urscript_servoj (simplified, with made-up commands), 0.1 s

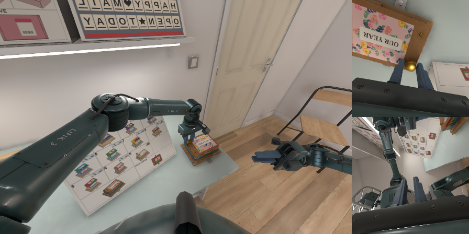R joints 79 75 -115 91 4 81 -37, 359 -261 196, -11 99 2, 1 2 -100, 16. L joints 86 -2 -109 56 -82 73 -87, 521 -35 70, -2 1 -100, -58 82 2, 29. Torso joints 438. Base. Head 4 39. Camera 115 6 557, 78 5 -63, 7 -100 0
right: servoj([1.3824, 1.3140, -2.0048, 1.5948, 0.0614, 1.4107, -0.6374])
right: rq_move(218)
left: servoj([1.5052, -0.0419, -1.9007, 0.9857, -1.4295, 1.2803, -1.5131])
left: rq_move(187)
set_torso([0.438])
set_base([0.000, 0.000, 0.0000])
set_head([0.0677, 0.6809])

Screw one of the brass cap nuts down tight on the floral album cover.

left: servoj([1.5090, -0.0437, -1.9091, 0.9809, -1.4143, 1.2767, -1.0225])
set_base([0.000, 0.000, 0.0001])
set_head([0.0678, 0.6783])
